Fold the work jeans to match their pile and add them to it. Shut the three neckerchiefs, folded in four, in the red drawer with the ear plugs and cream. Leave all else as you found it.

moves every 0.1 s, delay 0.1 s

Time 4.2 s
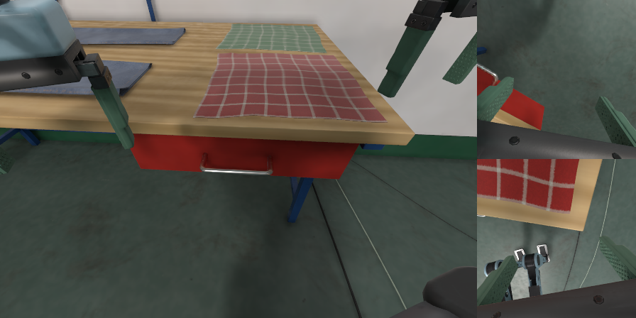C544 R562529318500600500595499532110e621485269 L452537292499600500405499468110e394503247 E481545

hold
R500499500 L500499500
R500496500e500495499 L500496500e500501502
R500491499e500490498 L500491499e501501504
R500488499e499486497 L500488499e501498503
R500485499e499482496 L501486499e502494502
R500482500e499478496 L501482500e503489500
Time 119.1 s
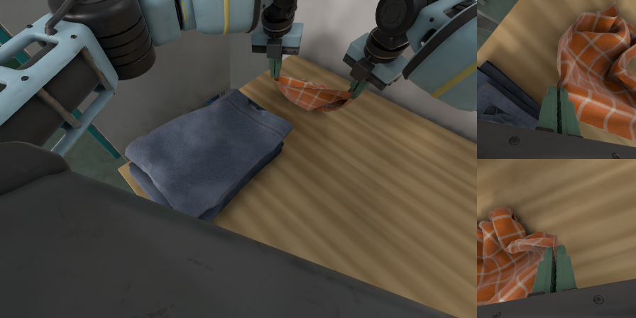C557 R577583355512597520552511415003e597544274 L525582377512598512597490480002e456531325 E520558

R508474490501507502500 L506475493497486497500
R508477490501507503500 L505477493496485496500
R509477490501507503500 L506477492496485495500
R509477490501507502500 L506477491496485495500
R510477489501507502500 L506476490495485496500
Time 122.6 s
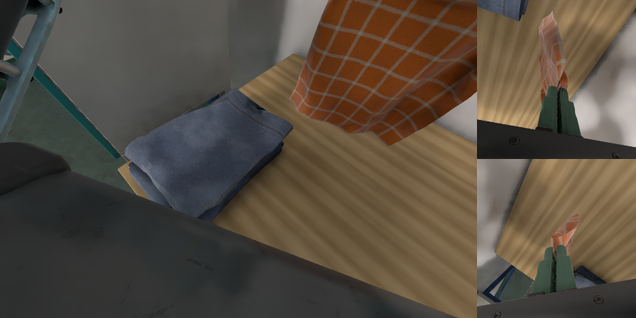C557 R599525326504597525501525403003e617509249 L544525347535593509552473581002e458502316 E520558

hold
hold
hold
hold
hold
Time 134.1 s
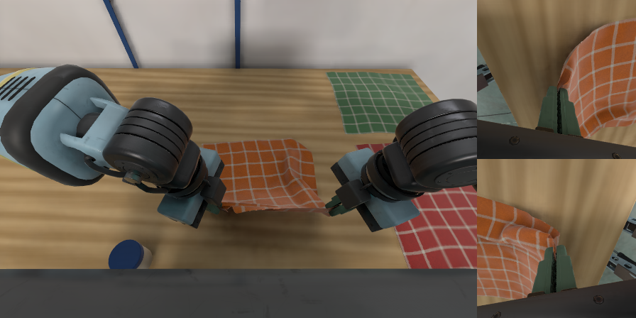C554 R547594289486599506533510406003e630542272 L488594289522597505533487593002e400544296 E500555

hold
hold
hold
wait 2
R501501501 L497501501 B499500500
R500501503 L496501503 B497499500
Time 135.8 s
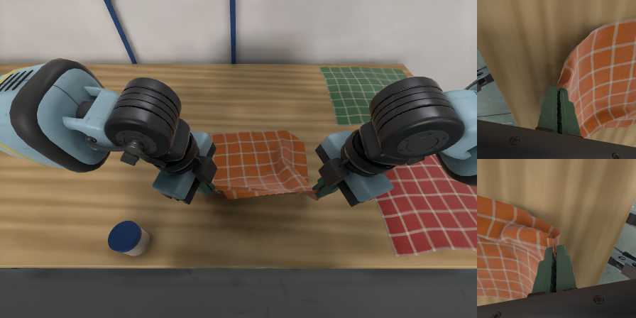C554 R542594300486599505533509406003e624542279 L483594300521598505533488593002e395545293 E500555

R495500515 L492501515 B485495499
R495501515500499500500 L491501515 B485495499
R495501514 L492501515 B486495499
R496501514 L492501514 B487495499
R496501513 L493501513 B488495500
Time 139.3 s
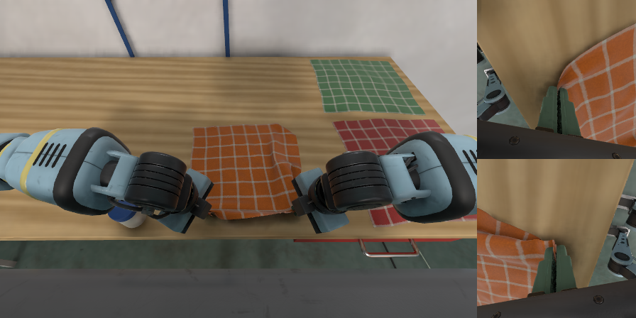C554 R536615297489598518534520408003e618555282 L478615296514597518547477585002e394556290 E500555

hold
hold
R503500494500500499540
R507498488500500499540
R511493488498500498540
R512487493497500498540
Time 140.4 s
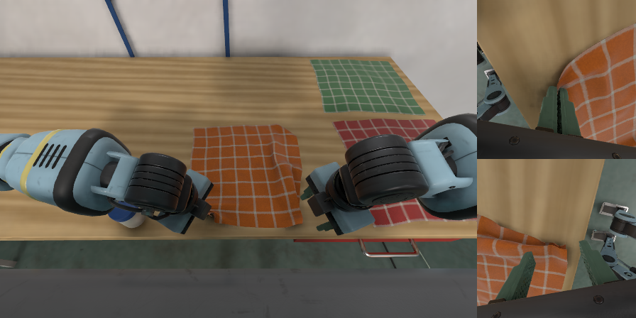C554 R542604293496599510535511407060e621546281 L478615296514597518548478585002e394556290 E500555

R505478502498500497500e500486502
R504480502498500498500e500488501
R503483502498500498500
R502487501498500499500
R502490501499500499500
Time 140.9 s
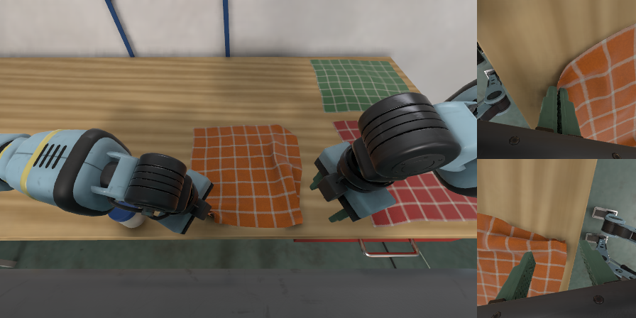C554 R544593294499600506535506407060e621540282 L478615296514597518548478585002e394556290 E500555

hold
hold
hold
R498505508499502499460
R497510517499503498460
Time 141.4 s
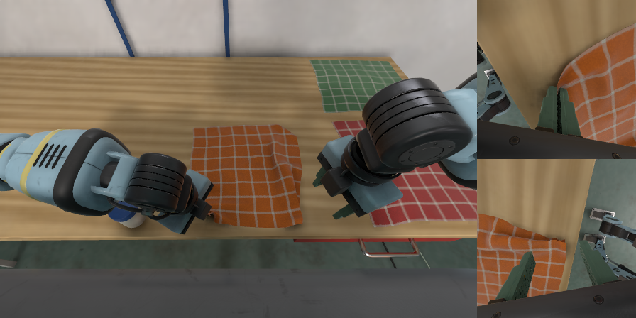C554 R545591294500600506535505406060e620540283 L478615296514597518548478585002e394556290 E500555

R496515524499504497460
R496519528499505497474
R495521529498506496500
R495523528498506496500
R495527523499506497500e483509511
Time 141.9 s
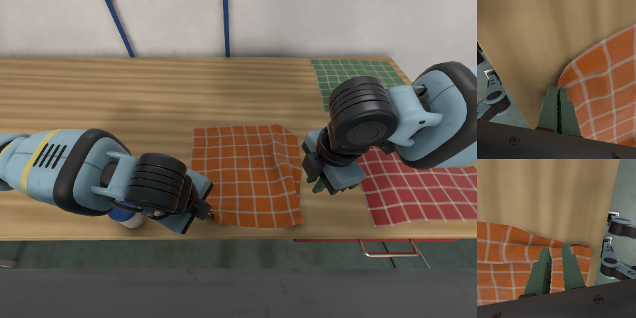C554 R542601308507600502526500403015e612545289 L478615296514597518548478585002e394556290 E500555

R497531517500505497500
R498527511500503498500
R498521506500502500500
R498515503
R499511501501501500500
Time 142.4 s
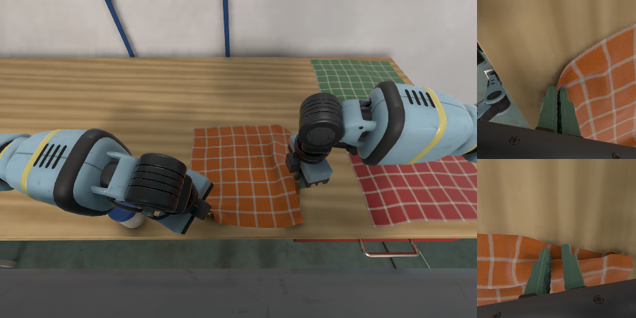C554 R541615315511599500519498402015e607551292 L478615296514597518548478585002e394556290 E500555

R500508501
R500505501500501500500
R500503500
hold
hold
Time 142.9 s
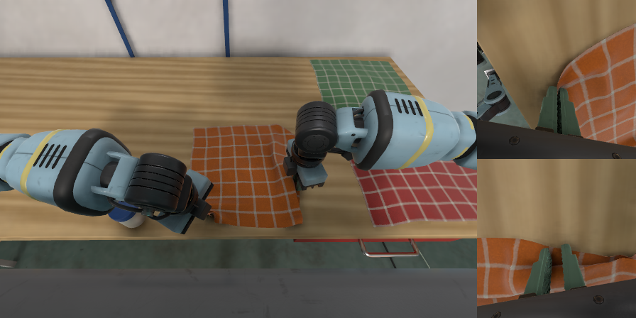C554 R541618316511599500518498402015e607552292 L478615296514597518548478585002e394556290 E500555

R505502499
R510502497
R515501496
R518501495
R519502494e516496489
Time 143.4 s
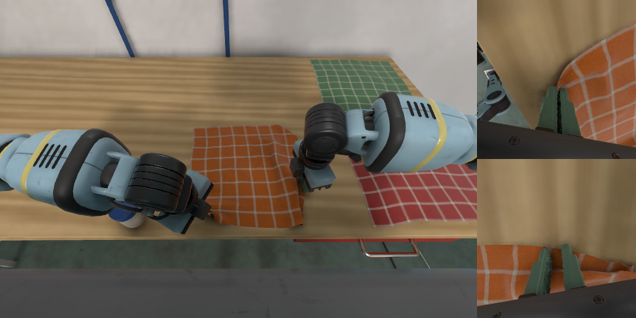C554 R547618314511599500518498402015e612552288 L478615296514597518548478585002e394556290 E500555

R518501492
R513496490499498502500
R506490489499497504500
R501485489500497504500
R500483490501496503500
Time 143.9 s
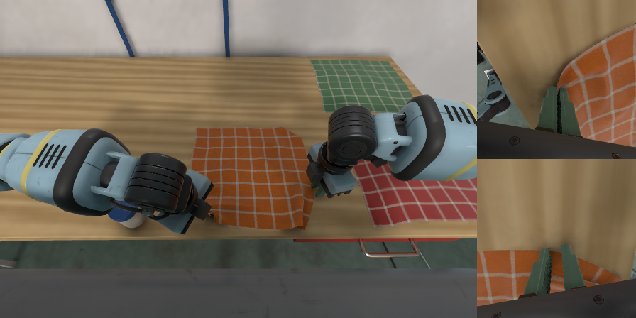C554 R552614309506600500521499402015e620549282 L478615296514597518548478585002e394556290 E500555

R500483490501496502500
R500484490501497502500
R500484490501498501500
R499484490501498501500
R499484490501498501500
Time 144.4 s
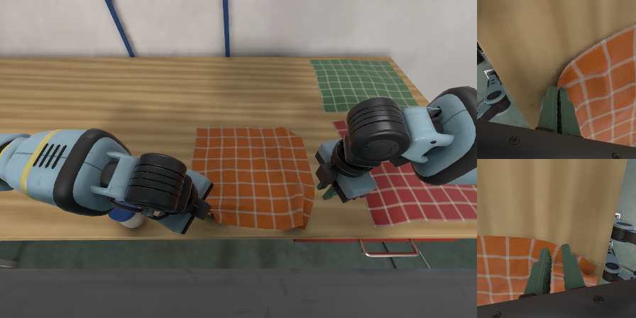C554 R551605303502600503527502404015e623546279 L478615296514597518548478585002e394556290 E500555

R500484489501498501500
R500484489501498501500e504490496
R499484490501498501500e503490497
R499486492500498500500e502492499
R500489493500498500500
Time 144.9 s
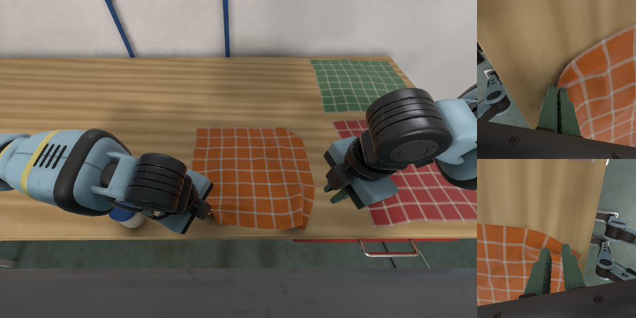C554 R551596298501600505531505405015e625541278 L478615296514597518548478585002e394556290 E500555

R500492495
R500494496
hold
hold
hold
R494507499499502499500
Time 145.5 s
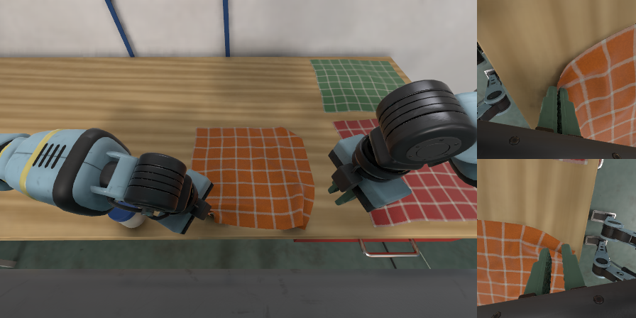C554 R551593296500600505532505405015e626540277 L478615296514597518548478585002e394556290 E500555

R489515497499504497500
R486522496498505495500
R485526497497506494500
R488529497498506495500
R491529497499505497500e486514510
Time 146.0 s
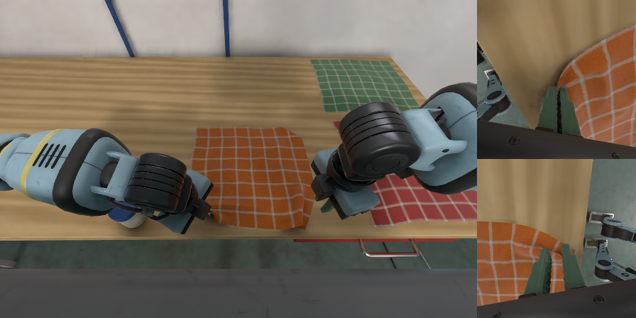C554 R545604295508600501523499403015e615546286 L478615296514597518548478585002e394556290 E500555

R494526498e491512505
R496521499500502500500e495511502
R499515500e498508500
R499511500
R499508500500501500500
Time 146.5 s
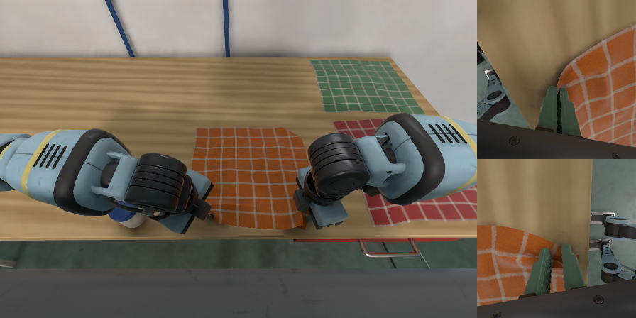C554 R543616294511599500519498402015e612552288 L478616296514597518548478585002e394556290 E500555

R500506500
R500503500
hold
hold
R505502500
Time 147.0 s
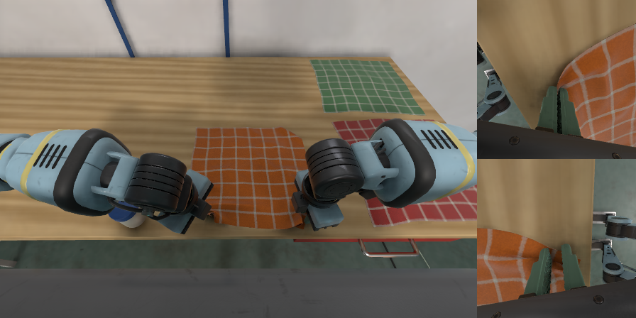C554 R542618294511599500518498402015e612553288 L478615296514597518548478585002e394556290 E500555

R510502501
R515502501500500500500
R519502501
R519501501
R517500501499499500500
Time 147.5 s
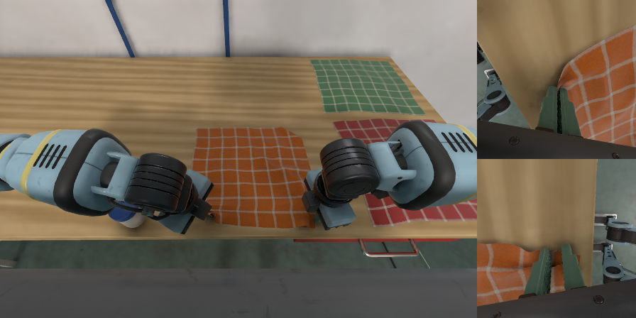C554 R550618295510599500518499402015e619552283 L478616296514597518548478585002e394556290 E500555

R510494499500498502500
R502486497500497504500
R498483496500497504500
R496483496500497504500
R494484496499497503500e500490501
